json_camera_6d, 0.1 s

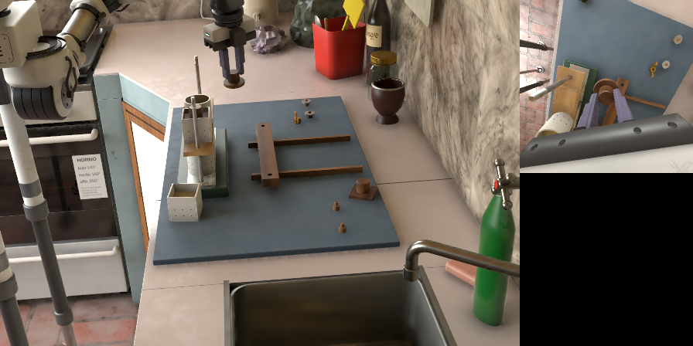R -62 -238 1658, 6 82 57, 83 -35 43, 27. Base. Camera 767, -6 -88 -48
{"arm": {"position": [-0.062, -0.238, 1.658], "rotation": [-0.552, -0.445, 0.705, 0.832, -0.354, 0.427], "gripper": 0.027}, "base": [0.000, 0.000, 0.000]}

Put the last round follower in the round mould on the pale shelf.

{"arm": {"position": [-0.088, -0.237, 1.611], "rotation": [-0.552, -0.464, 0.693, 0.832, -0.359, 0.423], "gripper": 0.019}, "base": [0.000, 0.000, 0.000]}
